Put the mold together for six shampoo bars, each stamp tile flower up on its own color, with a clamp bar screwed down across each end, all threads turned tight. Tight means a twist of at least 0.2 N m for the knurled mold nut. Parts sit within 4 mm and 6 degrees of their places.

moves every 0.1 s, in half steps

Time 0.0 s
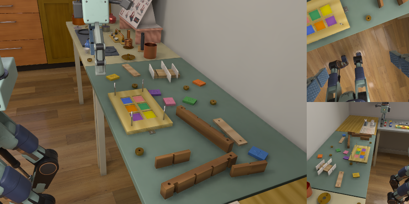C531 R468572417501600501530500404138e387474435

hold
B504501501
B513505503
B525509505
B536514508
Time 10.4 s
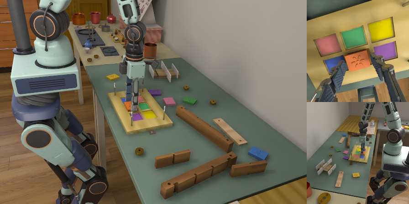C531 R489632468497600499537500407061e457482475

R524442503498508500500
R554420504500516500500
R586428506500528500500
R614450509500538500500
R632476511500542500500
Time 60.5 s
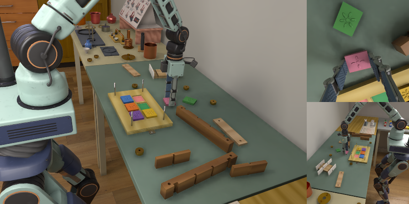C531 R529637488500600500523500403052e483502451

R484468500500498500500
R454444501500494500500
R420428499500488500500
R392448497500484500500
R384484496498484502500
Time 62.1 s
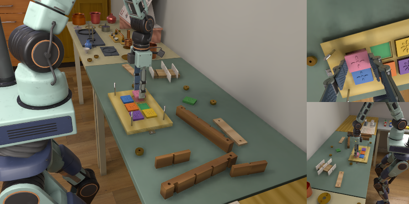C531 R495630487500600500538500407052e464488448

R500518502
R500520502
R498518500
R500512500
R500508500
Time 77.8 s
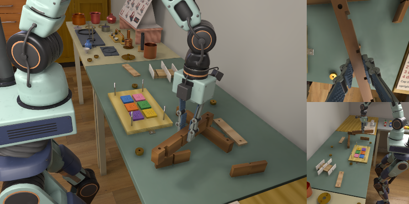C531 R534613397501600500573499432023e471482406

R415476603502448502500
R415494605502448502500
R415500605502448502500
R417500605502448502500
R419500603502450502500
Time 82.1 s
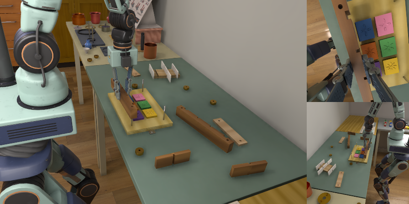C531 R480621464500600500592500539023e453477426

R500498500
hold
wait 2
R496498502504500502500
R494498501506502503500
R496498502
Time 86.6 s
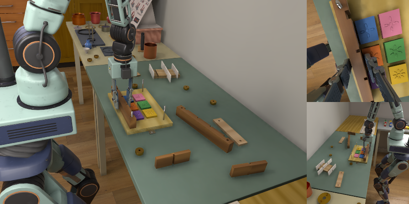C531 R480632464499600502593500538036e463481432

R500486500
R500468500
R504442496500504500500
R515422492500514500500
R537432476500538500500
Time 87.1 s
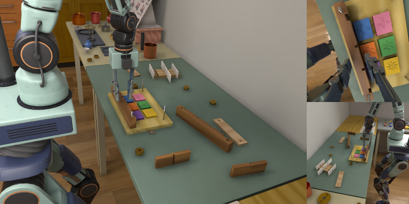C531 R481622463500600503594499535036e453476423

R561458459500564502506
R587482446498586502500
R598496435498600502500
R603500432498606500500
R603500432498606500500
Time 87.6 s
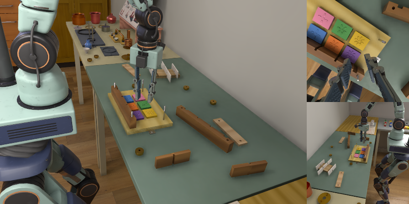C531 R504614448500600502590501455037e456476419

R603500434496606500500
R603502434496606500500
R603502434498604498500
R603502432498604498500
R601500433498604500500
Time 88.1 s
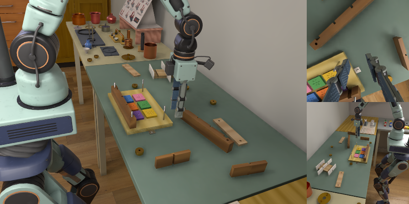C531 R532614430500600501510501401042e471483420

R603500434498604500500
R601500433498604500500
R596500437498600498500
R576502451498578498500
R555502464498556498500
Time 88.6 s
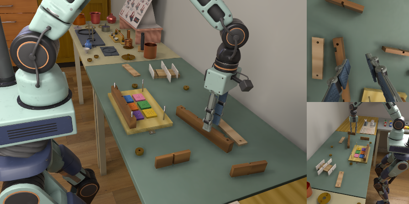C531 R558614413499600501428500431042e487494421

R530500481498532498500
R511500493500512498500
hold
R500500500
hold
hold
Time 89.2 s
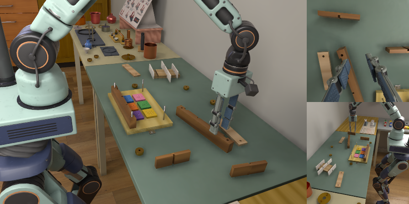C531 R562614410500600501418500442042e490496421

hold
B501504500
B502510500
B503518500
B504525500
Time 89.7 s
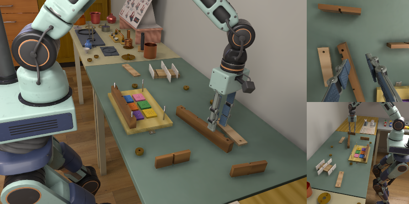C531 R561614415500600501418500442042e489496425

B505530500
B505532500
B505532500
B505530500
B505527500
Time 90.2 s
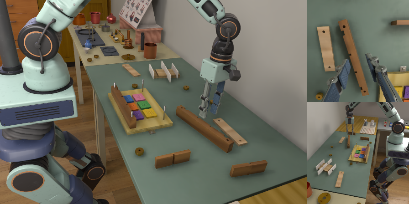C531 R557614433500600500418500442042e485496442

B504522500
B503516500
B501508500
hold
hold
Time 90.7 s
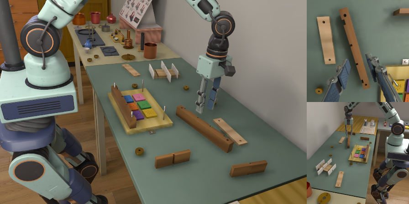C531 R556614438500600500418500442042e483496449

hold
hold
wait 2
R500506504
R497514508
R497530506
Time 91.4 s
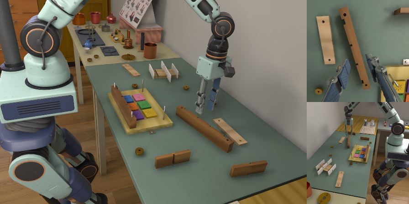C531 R556616439500600501418500442042e484497449

R498540502
R498532500
R500512500
R500504500
hold
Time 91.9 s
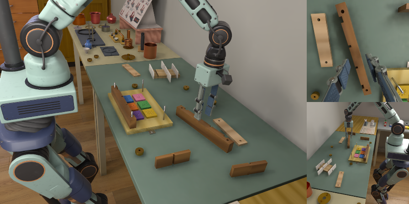C531 R555622439500600501418500442042e486499450

hold
hold
R502504498
R506512499
R506528501498498500500
R504540500
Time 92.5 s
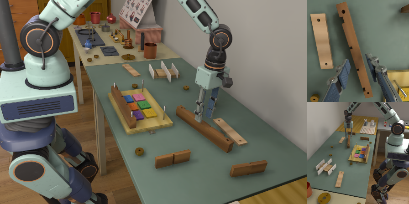C531 R556625439500600500419500442042e488501450

R500544500
R500544498
R500532500
R500518502
hold
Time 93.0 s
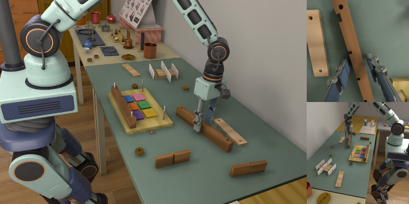C531 R557634439500600500419500441042e492506450

R500502500
hold
R500500500500500500460
R500500500500500500460
R500500500500500500460
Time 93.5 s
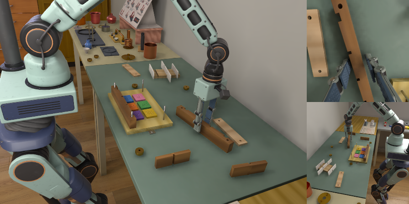C531 R557635439500600500419500441034e492506450

hold
hold
hold
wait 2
R500486500
R498468502500496500500
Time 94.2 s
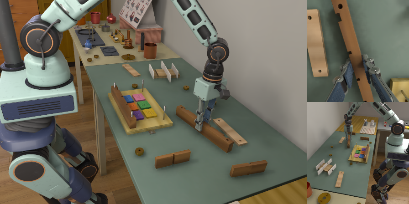C531 R557634439500600500419500441023e492505450

R489438509500480500500
R478412519500460500500
R462404532502432502500
R449414540502410502500
R444448544500400502500
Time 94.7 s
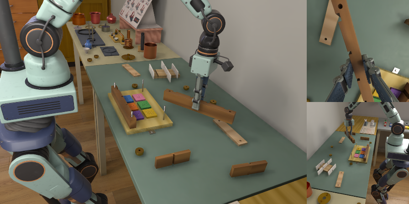C531 R549613445501600500456500410023e478491448

R442476546500394502500
R442494548500394502500
R440498547502394502500
R440498547502394502500
R442498546502396502500
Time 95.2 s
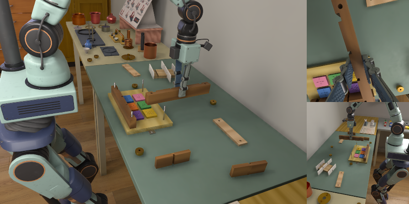C531 R532610458501600500553500415023e466483445

R442500546500398502500
R442500546500398502500
R442500546502396502500
R444498546502398502500
R449500540502408502500
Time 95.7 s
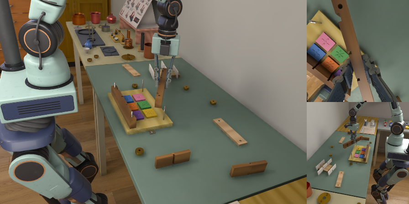C531 R517610471500600500600500497023e459480444

R456502535502422502500
R473506521502450500500
R489510511502476500500
R496508504
hold
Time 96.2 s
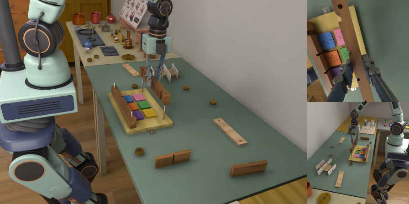C531 R510612476499600501593500538023e458479444

hold
R500500498
R500504498
R500512500500498500500
R500516500
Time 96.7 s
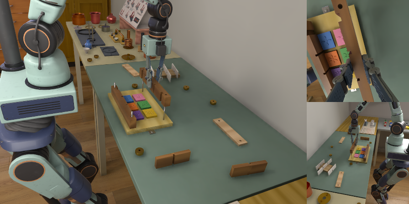C531 R510614476499600501592500538023e459480444

R500516500
R500514500
R500508500
hold
hold
R500500500
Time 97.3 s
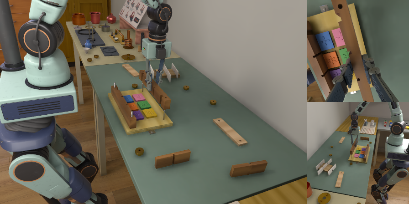C531 R510616476499600501592500538023e461481444

hold
hold
R500502500
R500504500
R500510498
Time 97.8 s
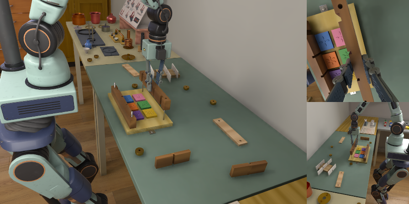C531 R510617476499600501592500538023e461481444

R500516498
R500520500
R500520502500500498500
R498514502
R500506500
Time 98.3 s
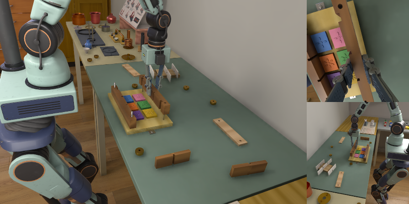C531 R510622476500600501592500538023e465483445

R500502498
hold
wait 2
R500502500
R500508500
R500520500
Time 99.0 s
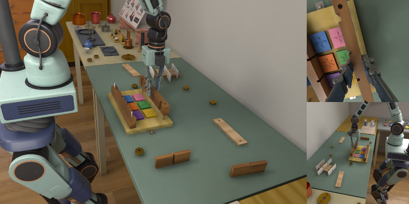C531 R510623475500600501592500538023e466483445

R500530502
R500532502
R500528500
R500518500
R500510500
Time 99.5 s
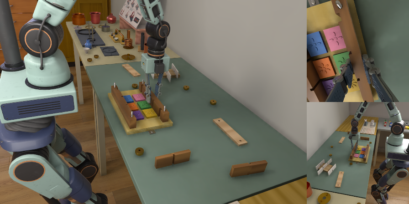C531 R510630475500600501592500538023e471487448

hold
hold
hold
R500504500500500502512
hold
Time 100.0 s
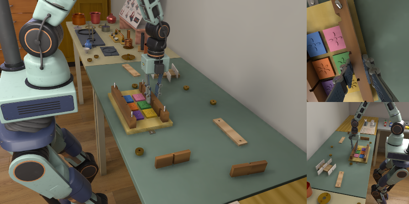C531 R510631476500600501592499538024e472487448

hold
hold
hold
hold
R500486500
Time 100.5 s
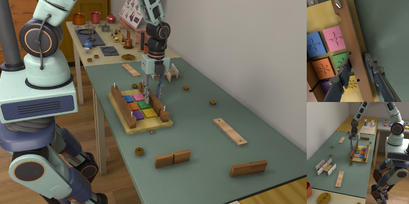C531 R510631476499600501592500538036e472487448

R500468500
R501440494500504500500
R504420482500510500500
R509430455500526500500
R515458423500544500494
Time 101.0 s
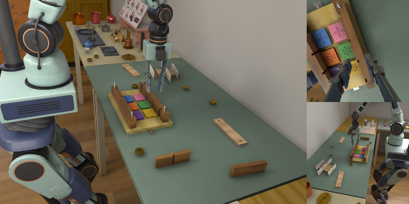C531 R512615469500600501597499525035e460480443

R523480392500560500500
R525494376498570502500
R527500372498572502500
R530502369498574500500
R525502370498574500500
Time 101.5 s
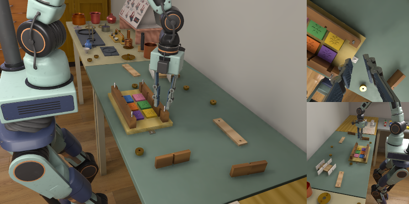C531 R519613435500600501592500460030e458479435

R525500370498576500500
R527504370498574500500
R527512372498572500500
R524530384498566500500
R519542406498554500500
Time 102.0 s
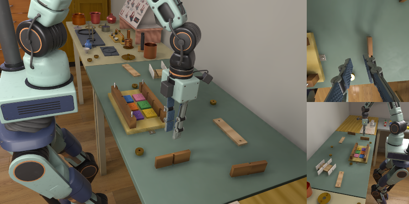C531 R526618402500600501547501412030e467485425

R514536435498536500500
R508522469498518500500
R503508492
R500502500
hold
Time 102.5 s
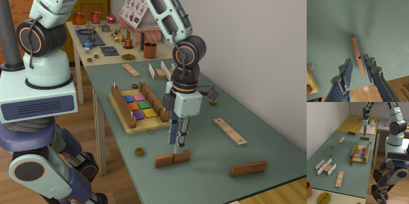C531 R527622395500600500536500407030e472489421

hold
R500506500
R498514498
R498528498
R498540500
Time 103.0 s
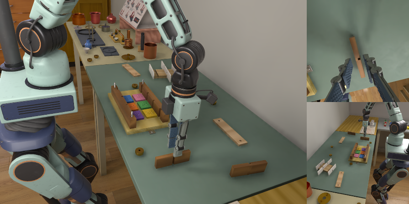C531 R527626395500600500536500407030e474490420

R498548500
R500546500
R500532500
R500518500
hold
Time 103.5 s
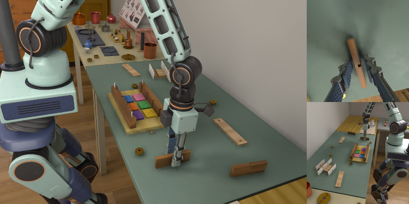C531 R527635394500600500536500407030e479495418

hold
R500500500500500500470
hold
hold
hold
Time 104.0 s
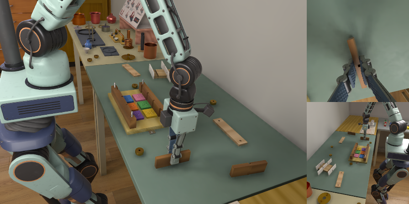C531 R527635394500600500536500407011e479495418

hold
hold
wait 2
R497486510
R491468525
R477438556
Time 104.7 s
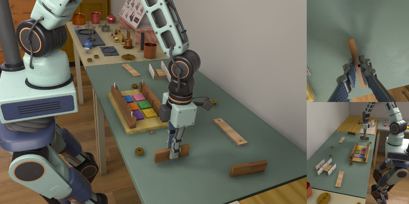C531 R526632397500600500536500407011e477492420

R464414586
R455406607500498500500
R450416619
R449448623
R449478623
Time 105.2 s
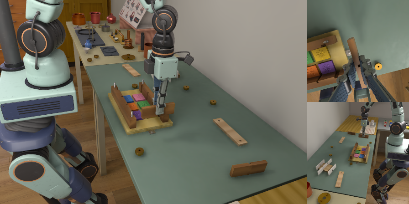C531 R512611429501600499537499407011e454477436

R449494625
R449498621
R449500623
R449500623
R451500621
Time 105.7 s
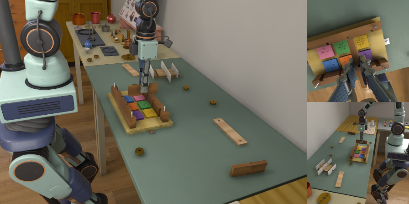C531 R498610462500600499537499407011e443474444

R449502623
R451514621
R455526611502498500500
R468534585
R477536560
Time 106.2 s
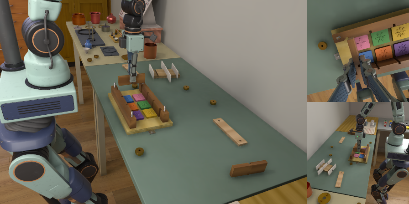C531 R487616490500600499538499407011e446476453

R488524531
hold
hold
hold
hold
R500502500
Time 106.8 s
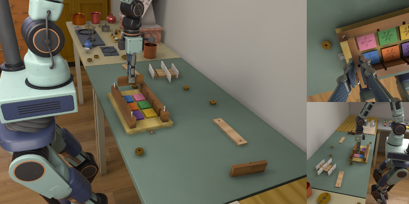C531 R486618493500600500537500407011e448477456

R498506500
R498512502
R498516502
R500516500
R500514498
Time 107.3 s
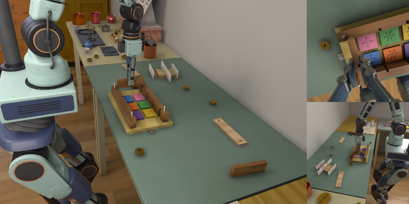C531 R486621493500600500538500407011e451479458

hold
R500502500
hold
hold
R500504500
R500510500
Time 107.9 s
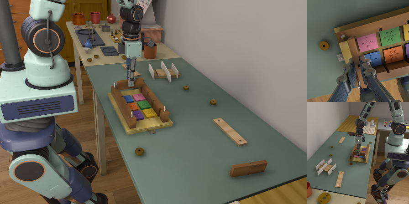C531 R486622493500600500538500407011e452479459

R500522500
R500530500
R500534500
R500528500
R500520500
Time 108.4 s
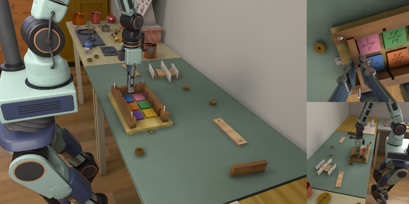C531 R486629493500600500537500407011e457482463

R500512500
hold
hold
hold
R500502500500498502512
hold
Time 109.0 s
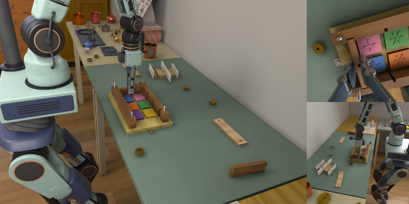C531 R486631493500600500538500408012e458483464

R500502500500500500500
hold
hold
R500500500
hold
hold
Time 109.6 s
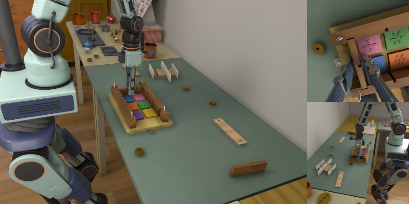C531 R486631493500600500538500408024e459483464

R500486500
R500470500
R504440496
R511420489
R532430466500502500500
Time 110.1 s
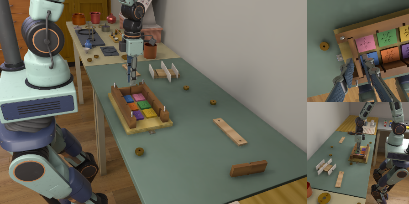C531 R487617491500600500538500408024e450478457

R555456442500502500506
R576480420500504502500
R585494409
R590500404500504500500
R590502402
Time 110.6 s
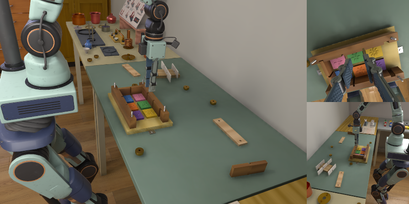C531 R509613468499600501535501406030e453478448

R590502402498504498500
R590500404498504498500
R592500402498504500500
R590500404498504500500
R590502404498504498500
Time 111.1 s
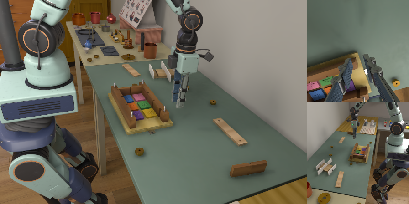C531 R532613444499600501532501405030e468484440

R590502404498504498500
R592500402498504498500
R590500404498504498500
R588500406500504498500
R590500404500504498500
